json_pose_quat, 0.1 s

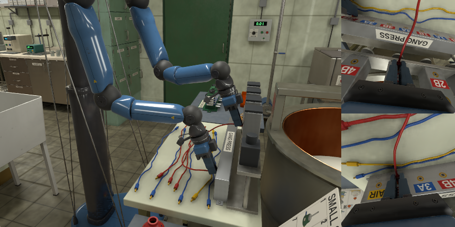R 546 -171 54, 39 1 -92, -2 100 0, 11. L 612 1 185, 39 1 -92, -2 100 0, 11. Base. Camera 644 -946 584, -30 88 -37, 95 32 0
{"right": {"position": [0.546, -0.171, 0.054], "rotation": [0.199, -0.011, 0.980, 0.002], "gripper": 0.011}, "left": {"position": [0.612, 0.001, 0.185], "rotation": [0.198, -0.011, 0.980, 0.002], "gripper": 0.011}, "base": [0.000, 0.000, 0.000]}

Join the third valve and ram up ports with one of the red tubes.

{"right": {"rotation": [0.205, -0.011, 0.979, 0.003], "gripper": 0.027}, "left": {"position": [0.611, 0.002, 0.184], "rotation": [0.206, -0.012, 0.978, 0.002], "gripper": 0.027}, "base": [0.001, 0.000, 0.000]}
